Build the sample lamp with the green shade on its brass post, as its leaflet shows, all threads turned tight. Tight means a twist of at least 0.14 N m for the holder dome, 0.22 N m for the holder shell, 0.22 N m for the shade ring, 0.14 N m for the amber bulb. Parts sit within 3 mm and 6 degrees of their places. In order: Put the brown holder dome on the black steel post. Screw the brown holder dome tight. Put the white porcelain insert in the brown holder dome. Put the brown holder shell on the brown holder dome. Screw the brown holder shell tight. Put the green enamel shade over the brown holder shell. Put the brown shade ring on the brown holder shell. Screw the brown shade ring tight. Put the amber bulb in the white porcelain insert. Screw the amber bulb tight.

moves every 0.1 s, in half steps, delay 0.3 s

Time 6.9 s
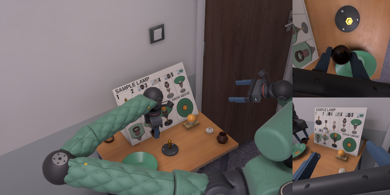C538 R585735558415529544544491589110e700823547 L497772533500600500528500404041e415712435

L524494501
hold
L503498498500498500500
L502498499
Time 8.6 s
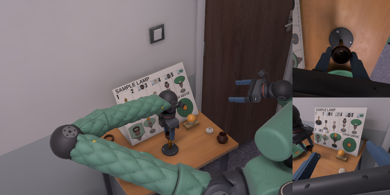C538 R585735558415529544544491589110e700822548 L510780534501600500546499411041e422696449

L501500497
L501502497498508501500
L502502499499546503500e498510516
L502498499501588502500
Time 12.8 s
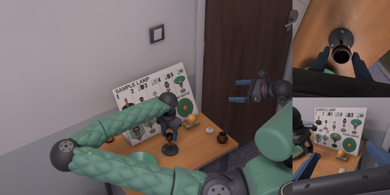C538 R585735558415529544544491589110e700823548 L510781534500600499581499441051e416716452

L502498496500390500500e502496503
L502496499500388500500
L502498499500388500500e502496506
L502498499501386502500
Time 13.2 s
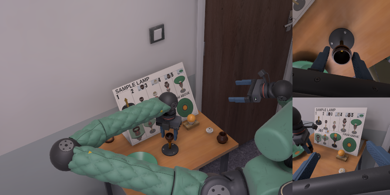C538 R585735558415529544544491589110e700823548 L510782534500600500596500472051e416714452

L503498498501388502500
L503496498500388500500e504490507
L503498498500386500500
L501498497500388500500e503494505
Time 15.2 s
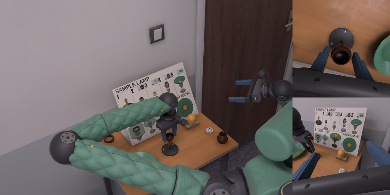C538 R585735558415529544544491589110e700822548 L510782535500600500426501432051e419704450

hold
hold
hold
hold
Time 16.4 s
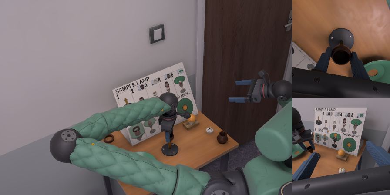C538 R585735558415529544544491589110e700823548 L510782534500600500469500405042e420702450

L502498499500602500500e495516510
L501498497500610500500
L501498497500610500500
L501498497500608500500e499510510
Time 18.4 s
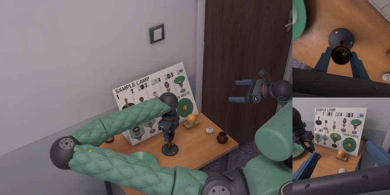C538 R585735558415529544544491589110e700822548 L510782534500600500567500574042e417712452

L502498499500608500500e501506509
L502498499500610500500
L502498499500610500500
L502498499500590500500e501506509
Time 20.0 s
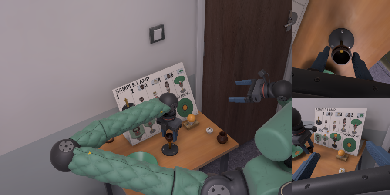C538 R585735558415529544544491589110e700823548 L510782534500600500581500441051e416716452

L503498498500388500500e503494508
L502496499500386500500
L502496499500386500500e503492505
L502496499500388500500
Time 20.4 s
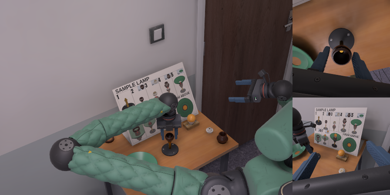C538 R585735558415529544544491589110e700822548 L510782534500600500599500511051e416714452

L502498499500390500500e504492507
L502496499500390500500
L503496498500394500500e504492507
L503496498501392502500
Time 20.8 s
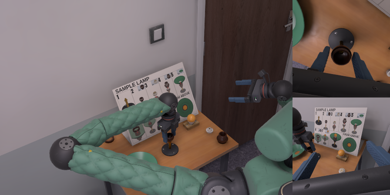C538 R585735558415529544544491589110e700823548 L510782535500600500558500581051e417713451

L501498497501392502500e504492507
L502496499500392500500
L502498499500392500500e505490508
L502496499500392500500
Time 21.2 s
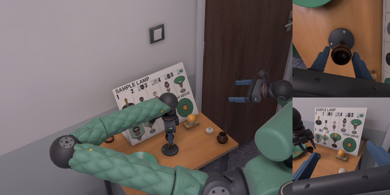C538 R585735558415529544544491589110e700823548 L510782534500600500482500598051e417710451

L501496497500392500500e505488504
L502496499500392500500
L503498498500390500500e505488508
L503496498500388500500
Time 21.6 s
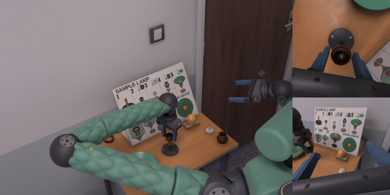C538 R585735558415529544544491589110e700823548 L510782535500600500417500556051e418709451

L501498497500386500500e508488509
L502496499498386501500
L502496499500386500500e508484509
L502496499501386502500
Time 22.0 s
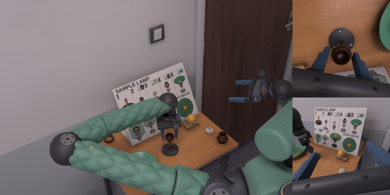C538 R585735558415529544544491589110e700823548 L510782535501600500403501477051e418706450

L502498496500398500500e507486507
L503496498500438500500
L502496499500478500500
hold
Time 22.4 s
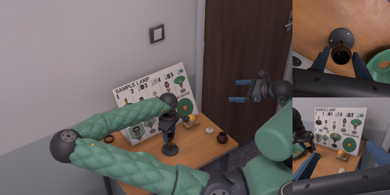C538 R585735558415529544544491589110e700823548 L510782535500600500452500412051e420703450

hold
L502498496500500500460
L502498496500500500460
L502496499500500500460
L502496499498502501460
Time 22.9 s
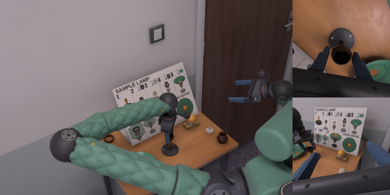C538 R585735558415529544544491589110e700823548 L510782535500600500468500405051e420701450

L502496499501512502490
L502496499501552502490e499508510
L502496499500592500490
L502496499500606500500e495516508
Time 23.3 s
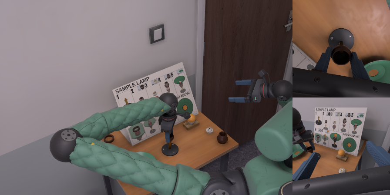C538 R585735558415529544544491589110e700823548 L510782535500600500468500405042e420701450

L502498499500610500500
L502498499500610500500e497514509
L501498497500608500500
L501498497500610500500e498512508
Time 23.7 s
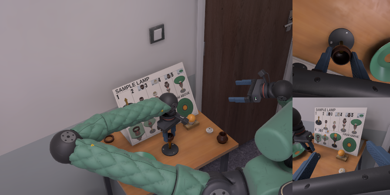C538 R585735558415529544544491589110e700822548 L510782535500600500423500436042e419704450

L501498497500610500500
L501498497500608500500e497516509
L501498497500612500500
L501498497500612500500
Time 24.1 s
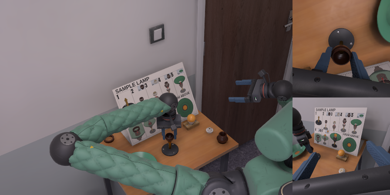C538 R585735558415529544544491589110e700823548 L510782535500600500401500512042e418707451

L501498497500608500500e497510507
L501498497500608500500
L501498497500610500500
L501498497500608500500e498510508
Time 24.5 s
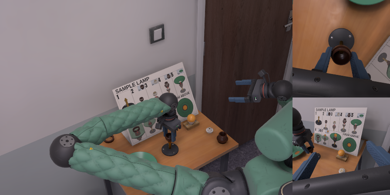C538 R585735558415529544544491589110e700822548 L510782535500600500440500580042e418709451

L501498497500610500500
L501498497500610500500
L501498497500610500500e501504509
L501498497500610500500
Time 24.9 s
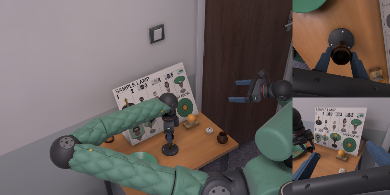C538 R585735558415529544544491589110e700822548 L510783534500600500516500599042e417712451

L501498497500610500500e499510510
L502498499500610500500
L502498499500610500500e499508510
L502498499500610500500
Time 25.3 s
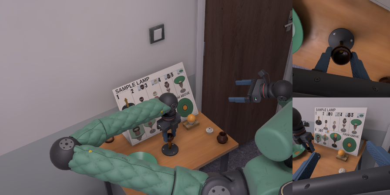C538 R585735558415529544544491589110e700823548 L510783534500600500582500557042e417713451

L502498499500608500500
L502498499502600499500e499508506
L502498499502564499500
hold
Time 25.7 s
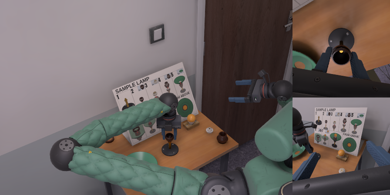C538 R585735558415529544544491589110e700823548 L510783534500600499598500479042e416715452

hold
L502498499500500500500
L502498499500500500510
hold
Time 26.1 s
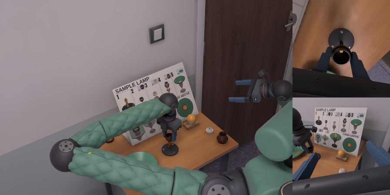C538 R585735558415529544544491589110e700822548 L510783534500600500577500436042e416716452

hold
hold
L502496496500492500500
L502496496500454500500
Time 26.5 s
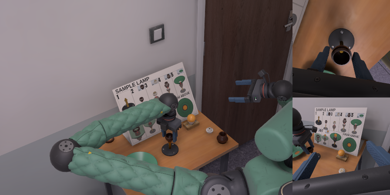C538 R585735558415529544544491589110e700823548 L510783535500600500577500436052e416716452

L502496499500412500500e504492507
L502496499500390500500
L502496499500388500500e502498506
L503496498500386500500
L503498498500386500500
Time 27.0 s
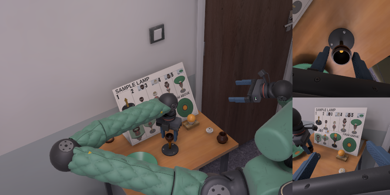C538 R585735558415529544544491589110e700823548 L510783534500600500594500465052e416715452

L502496499500386500500e504490507
L502496499500386500500
L501498497500388500500e504494507
L503498498500388500500
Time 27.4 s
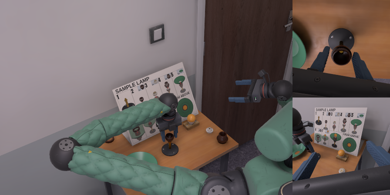C538 R585735558415529544544491589110e700823548 L510783534500600500589500546052e417713451

L503496498500388500500e504492507
L502496499500386500500
L502498499500386500500
L502496499500386500500e504488507
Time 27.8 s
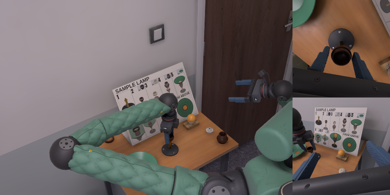C538 R585735558415529544544491589110e700823548 L510783534500600500525500597052e417712451

L501496497500386500500
L501496497500388500500e503492505
L502496499501386502500
L503498498499386503500e505486511
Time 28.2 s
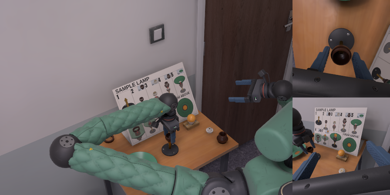C538 R585735558415529544544491589110e700822548 L510783535501600500444500583052e417709451

L503498498500386500500
L502496499500388500500
L502496499500388500500e507482507
L502496499500384500500
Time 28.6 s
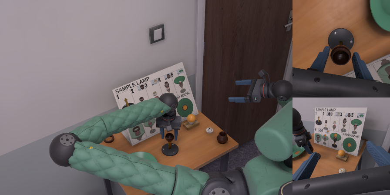C538 R585735558415529544544491589110e700823548 L510783534500600500401500513052e418707451

L502498499500386500500e507486507
L502496499500394500500
L502496496500434500500
L502496496500474500500
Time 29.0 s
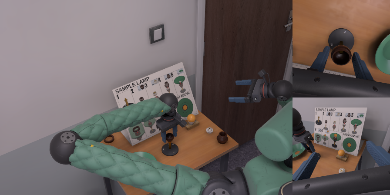C538 R585735558415529544544491589110e700823548 L510783535500600500423500436052e419704450

hold
hold
hold
L502496499
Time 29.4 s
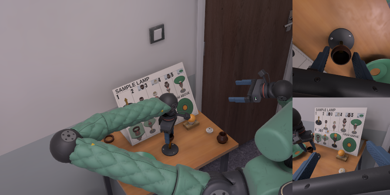C538 R585735558415529544544491589110e700823548 L510783534500600500465500406052e420702450

hold
hold
L502498499
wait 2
L502496499
L502496499501500502460
L502496499501500502460
L502496499498500501460
L502496499500500500460
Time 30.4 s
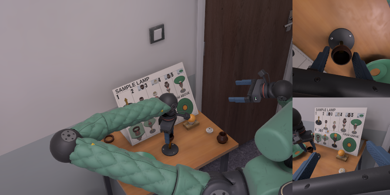C538 R585735558415529544544491589110e700823548 L510783535500600500465500406052e420702450

L502496499500500500490
L502496499500500500490
L502496499500526500490e499508510
L502496499500570500500
